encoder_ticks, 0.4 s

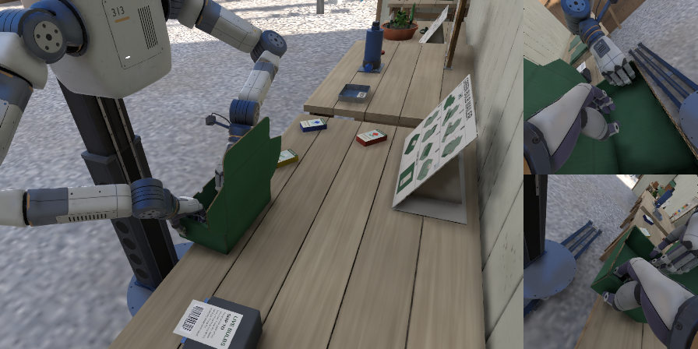R joints 1 53 -45 114 -111 51 120, 284 -169 39, 0 0 -100, -3 100 0, 5, tips 16 38 123, 21 59 125, 4 58 124, -13 57 121, -27 57 109. L joints 52 31 -95 108 56 -37 -9, 354 -40 95, 1 -7 -100, -4 100 -7, 23, tips 15 -29 124, 21 -67 125, 4 -67 125, -13 -68 121, -27 -70 110. Torso joints 828. Base. Camera 793 -682 688, -38 72 -58, 91 41 -7
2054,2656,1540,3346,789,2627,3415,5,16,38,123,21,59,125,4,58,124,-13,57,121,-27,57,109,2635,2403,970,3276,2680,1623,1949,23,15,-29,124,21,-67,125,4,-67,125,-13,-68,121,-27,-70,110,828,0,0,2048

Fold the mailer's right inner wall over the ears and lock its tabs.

2054,2655,1540,3345,790,2626,3413,0,15,45,121,21,54,123,4,55,123,-13,57,121,-27,58,109,2621,2316,990,3235,2632,1644,1969,25,15,-27,124,21,-67,125,4,-66,125,-13,-68,121,-27,-69,109,829,0,0,2048
